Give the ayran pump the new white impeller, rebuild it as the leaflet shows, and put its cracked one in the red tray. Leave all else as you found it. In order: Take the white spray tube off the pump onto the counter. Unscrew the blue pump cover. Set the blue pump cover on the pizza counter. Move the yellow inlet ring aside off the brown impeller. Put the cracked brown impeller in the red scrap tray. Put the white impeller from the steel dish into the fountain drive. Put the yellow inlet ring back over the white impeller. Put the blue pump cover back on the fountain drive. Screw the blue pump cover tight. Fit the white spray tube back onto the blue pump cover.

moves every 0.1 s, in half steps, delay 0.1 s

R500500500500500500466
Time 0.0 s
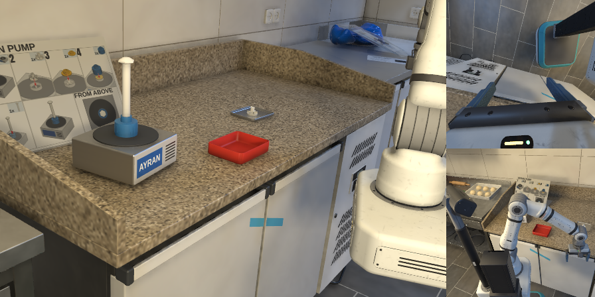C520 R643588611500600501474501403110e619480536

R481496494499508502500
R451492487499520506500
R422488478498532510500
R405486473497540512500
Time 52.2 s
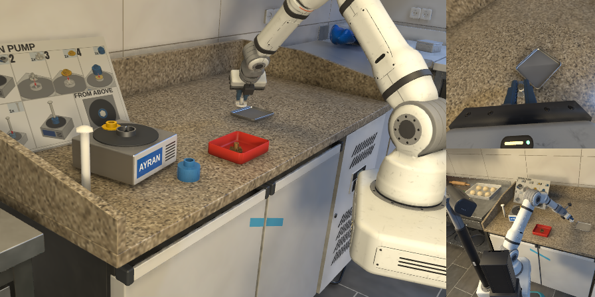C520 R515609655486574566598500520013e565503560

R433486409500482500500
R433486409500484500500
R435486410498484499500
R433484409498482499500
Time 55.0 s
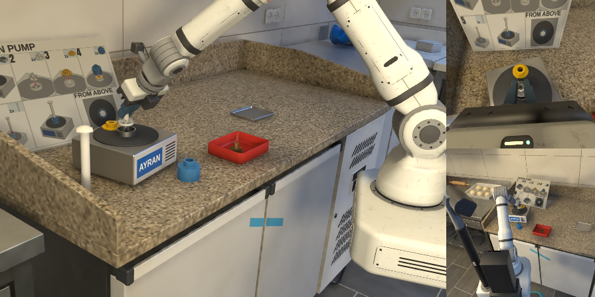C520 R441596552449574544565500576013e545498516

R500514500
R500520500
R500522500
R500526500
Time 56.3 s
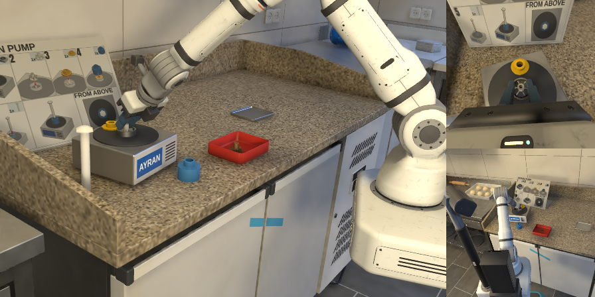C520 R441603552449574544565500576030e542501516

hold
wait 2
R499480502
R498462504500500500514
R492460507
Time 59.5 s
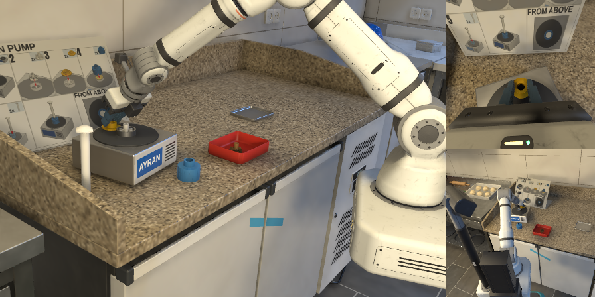C520 R430605562450575543565500576026e535509522

R502456501
R505450498
R510464493
R516478483
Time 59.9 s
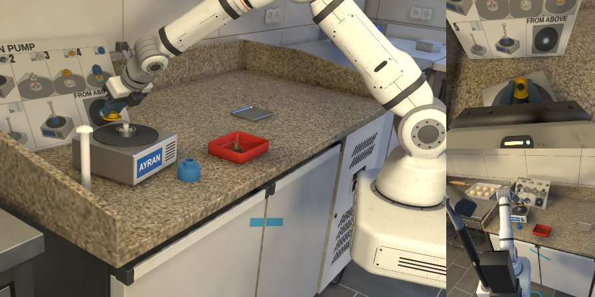C520 R430597561450575542565500576026e538505521

R529488474
R540496465
R546502461
R536508468
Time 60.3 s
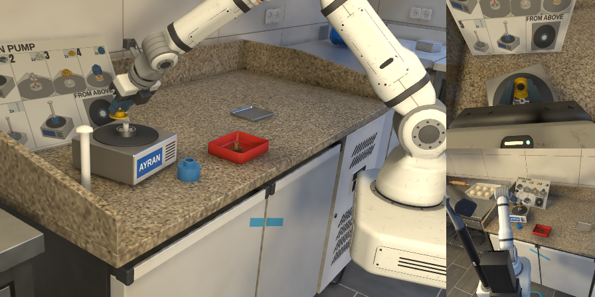C520 R437595556450575543565500576026e542501518

R522512481
R510510493
R503504499
hold
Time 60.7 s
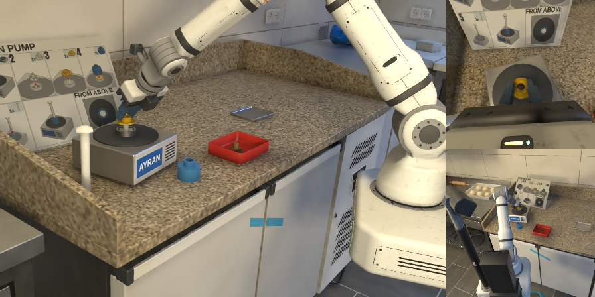C520 R441597552450575542565500576026e545499516

hold
R502508501
R502516501
R500524500
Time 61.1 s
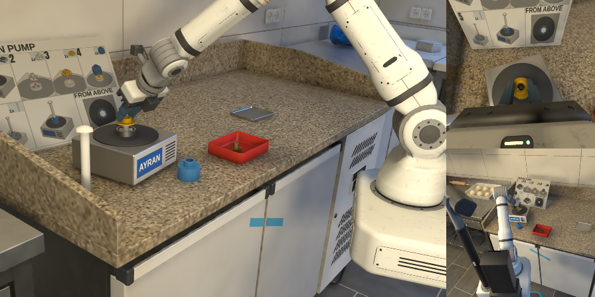C520 R441599552450575542565500576026e544499516

R499524502
R500516500
hold
hold
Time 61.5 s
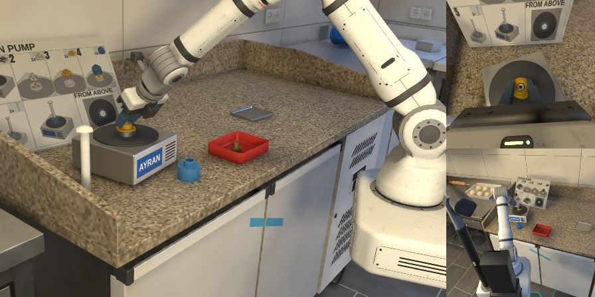C520 R441602552450575543565500576026e543500516

hold
R500502500500500500516
hold
hold
R500500500
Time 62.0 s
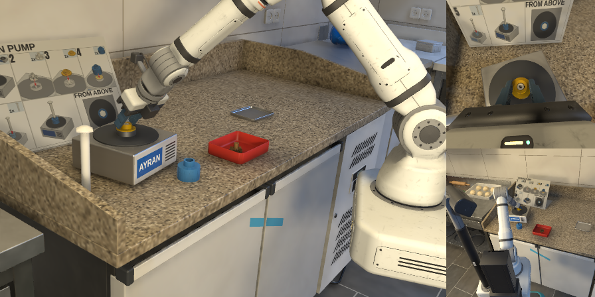C520 R441602552450575543565500576042e543501516

hold
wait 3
R500478500
R503458499498500499534
R510460498497500497500
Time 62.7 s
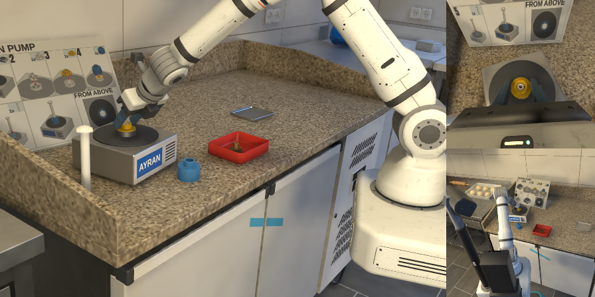C520 R441601552450575543565500576042e543500516

R522480495494502493500
R544496489488506488500
R569500483481510483500
R581500481477512479500
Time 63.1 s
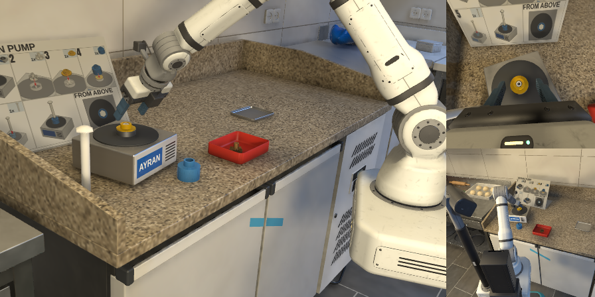C520 R448596551456581539567501574074e550494516

R581504480475512478500
R573510480473512477500
R564514480474512475500
R558524482474512475500
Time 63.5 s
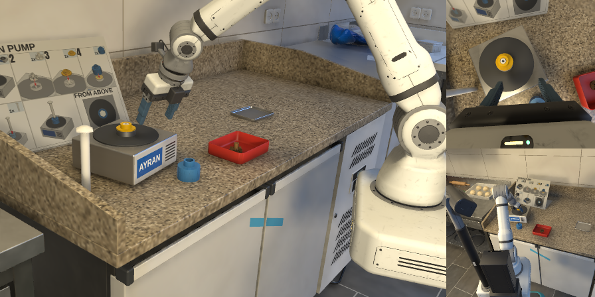C520 R462597547470591528573503569076e555491516

R558534482474512475500
R561548481474512475500
R561560481474512475500
R556560483479510479500
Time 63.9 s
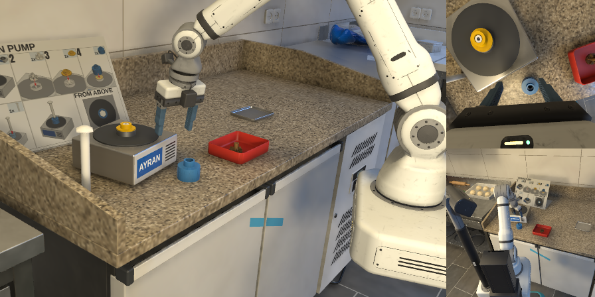C520 R476605543491599510579501561076e554493520

R543550487482508486500
R527530493
R510510498497502497500
hold
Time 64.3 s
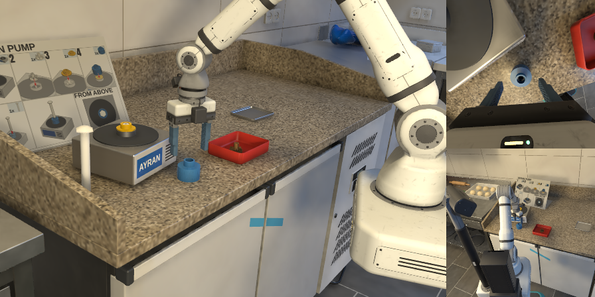C520 R484614541500600500582500557076e551494522

hold
R498522499
R498544499
R500560500
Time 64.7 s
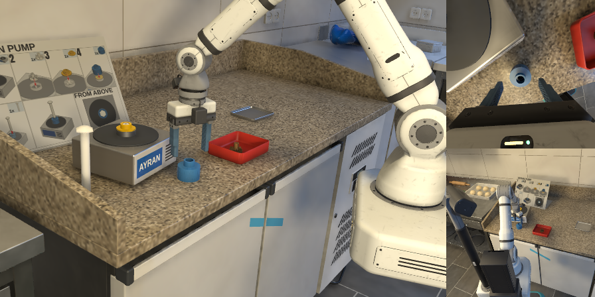C520 R484617540500600500582500557076e549496523

R500558500
R502548501
R500534500
R500516500
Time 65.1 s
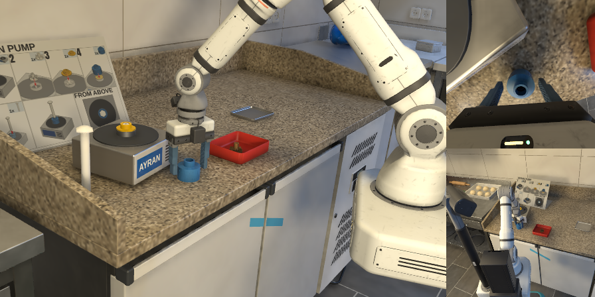C520 R483628541500600500582500557076e544501524

hold
hold
R500500500500500500460
R500500500500500500460
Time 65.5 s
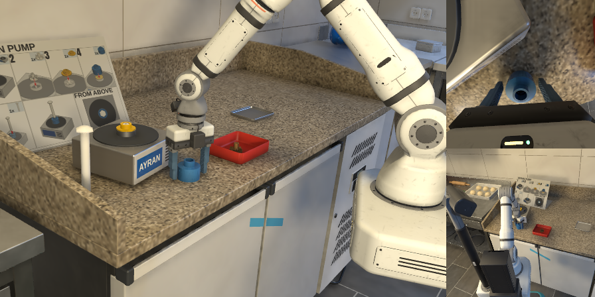C520 R483629541500600500582500557076e543501524

R500500500500500500460
R500500500500500500460
R500500500500500500460
R500500500500500500490
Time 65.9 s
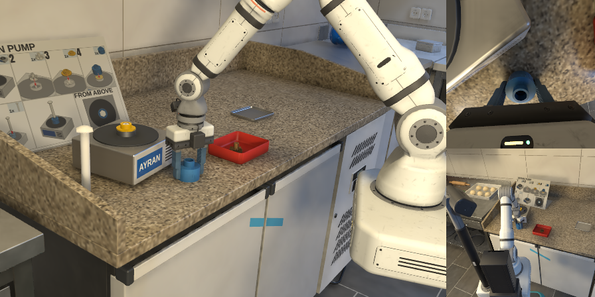C520 R483629541500600500582500557056e543502524

R500500500500500500490
R500500500500500500490
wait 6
R500472500
R500442500
R495420502499498502500
R485416504500496500500
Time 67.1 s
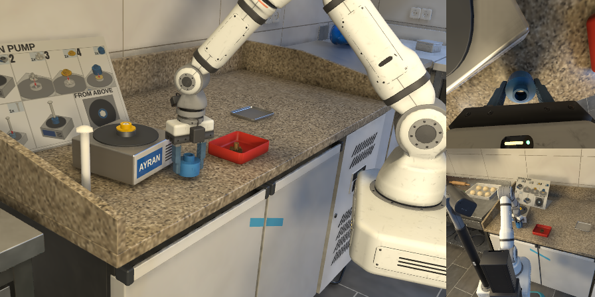C520 R483622541500600500582500557056e548497523

R470414508500492500500
R453416512500490500500
R435426517498488499500
R419438520498488499500
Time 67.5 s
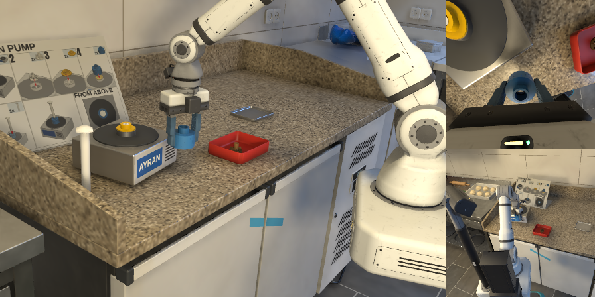C520 R476604543500600500579500562056e550495522

R405456526500490500500
R398470527502490501500
R400484528500492500500
R408492525500492500500
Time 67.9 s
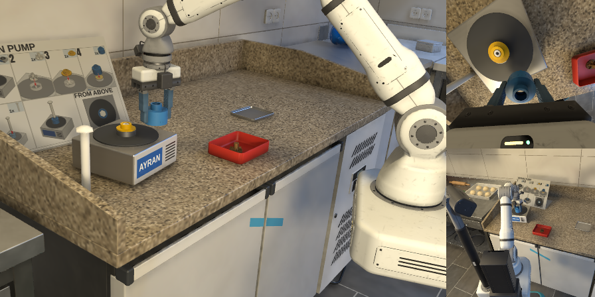C520 R456595548500600500573500568056e538507526

R430504519
R456514511501496503500
R478528505
R490536502
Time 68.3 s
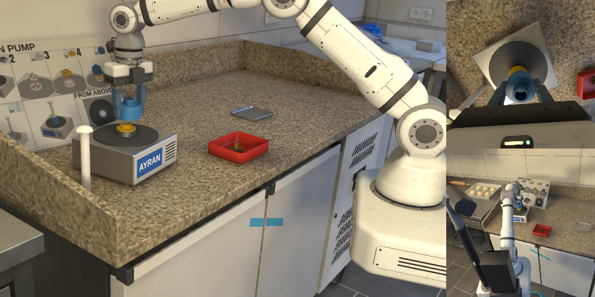C520 R443597551500600500571500570056e530517528

R496526500
R500510500
hold
hold
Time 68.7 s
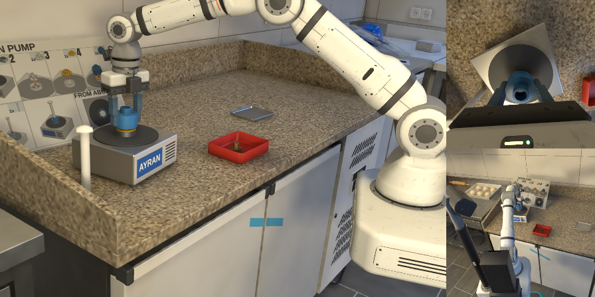C520 R442601551500600500571500570056e529518528

R500502500
R501504498
R501506498
R500506500
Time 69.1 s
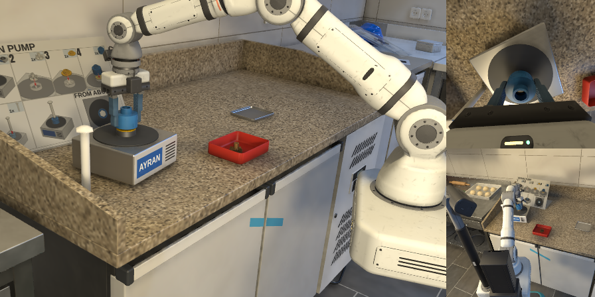C520 R442602551500600500571500570056e529519528

R502510501
R502512501
R503514499
R500514500
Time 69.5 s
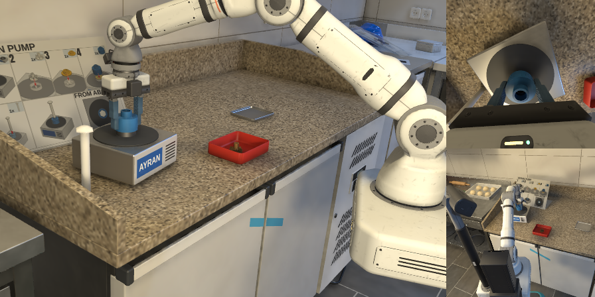C520 R442604551500600500571500570056e528519528

hold
hold
R500504500500522500500
R500504500500550500500
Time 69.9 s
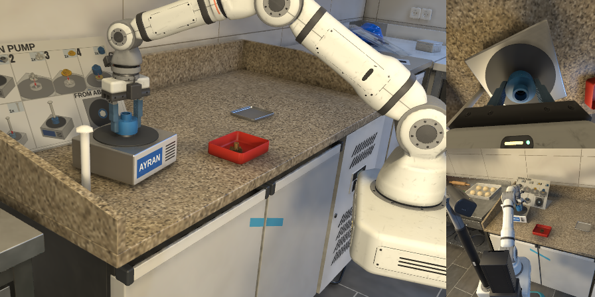C520 R442605551500600500572500570056e528520528

R500504500500580500500
R500504500500600500500
R500504500500610500500
R500504500500614500500
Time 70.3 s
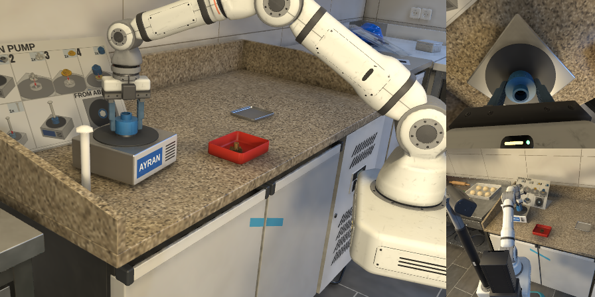C520 R442605551500600500596500526056e528520528

R500504500500614500500
R500504500500614500500
R500504500501612498500
R500504500501612498500
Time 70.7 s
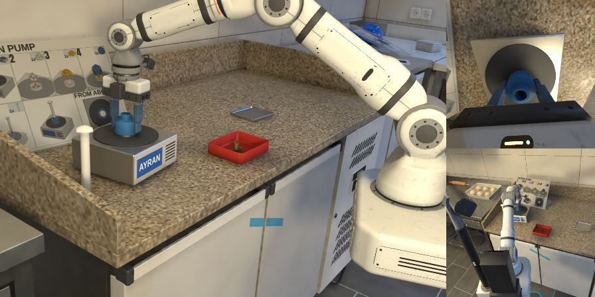C520 R442605551500600500580500440056e528520528

R500504500501614498500
R500504500501614498500
R500504500501614498500
R500504500501614498500
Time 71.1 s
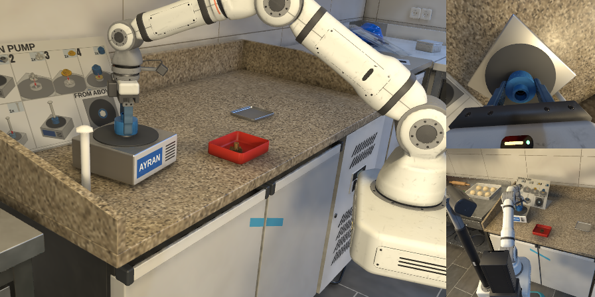C520 R442605551500600500511500401056e528520528

R500504500501614498500
R500504500501612498500
R499504502501612498500
R499504502501614498500
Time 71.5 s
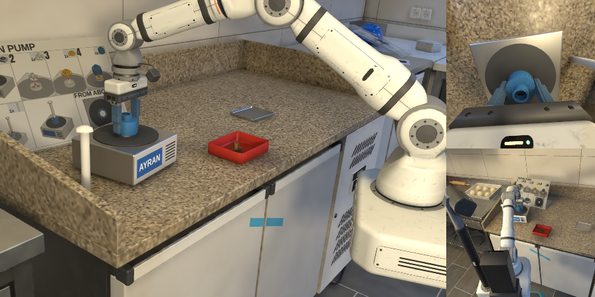C520 R442606551499600500444499417056e528519528

R499504502501614498500
R499504502501614498500
R501504503501614498500
R502504501501614498500
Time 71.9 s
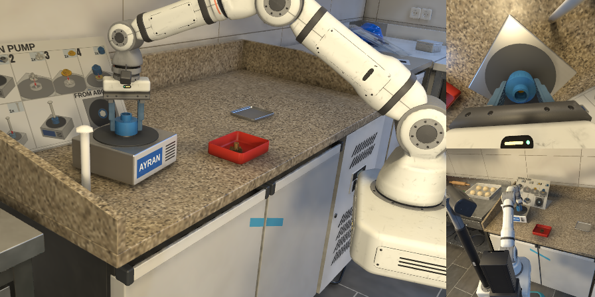C520 R442606551499600500400499495056e528519528

R502504501501612498500
R502504501499612497500
R502504501499614497500
R502504501499614497500
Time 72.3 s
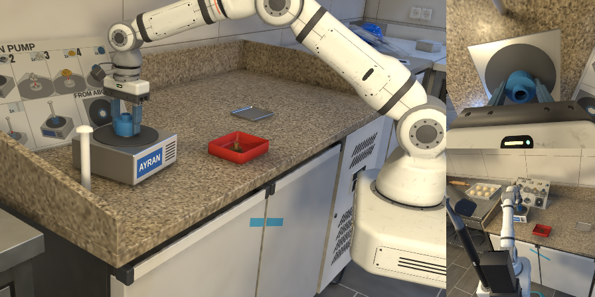C520 R442606551499600500421499561056e528519528

R502504501499614497500
R502504501499606497500
R502502501499568497500
R502500501498526499511
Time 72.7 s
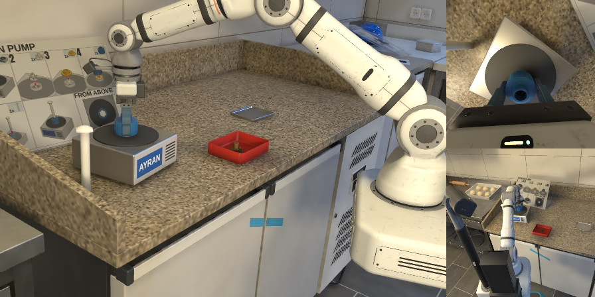C520 R442606551499600500489500599056e528520528

hold
hold
hold
R500498500500494500500
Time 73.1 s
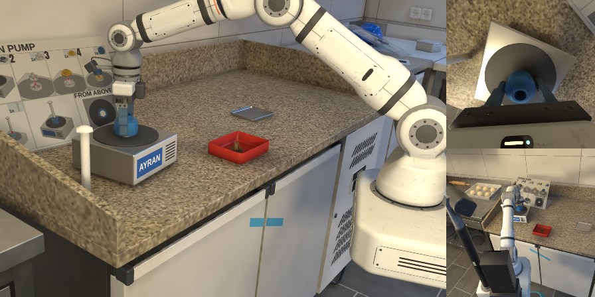C520 R442606551500600500500500600067e528520528

R500498500500458500500
R500498500500420500500
R500500500500402500500
R500500500500398500500
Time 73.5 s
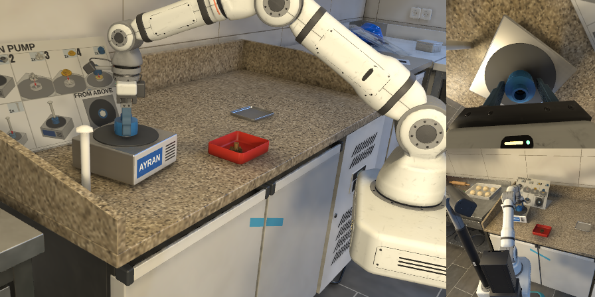C520 R442606551500600500463500593067e528520528

R501500498498396499500
R501500498498396499500
R500500500500398500500
R500498500500398500500
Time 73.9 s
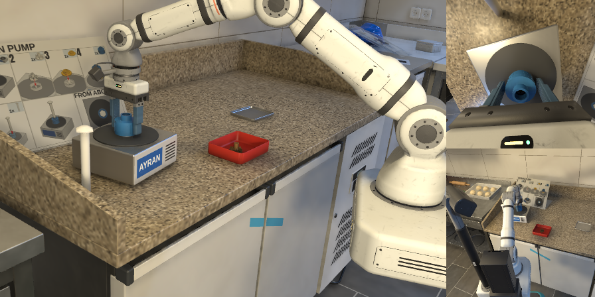C520 R442606551500600500410500543067e528520528

R500498500500396500500
R500500500498396499500
R500500500498398499500
R500500500500398500500
